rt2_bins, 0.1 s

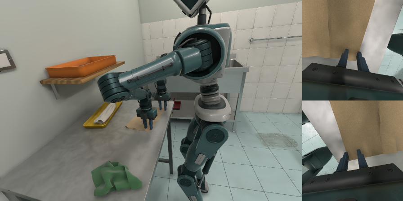R 265 -115 836, 0 0 -100, 98 -18 0, 26. L 309 117 836, 0 0 -100, -98 20 0, 26. Base. Camera 66 767 1330, 28 -86 -42, -96 -26 -10

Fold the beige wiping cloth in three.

0 128 128 127 128 128 128 194 128 128 128 128 128 128 195 128 128 128
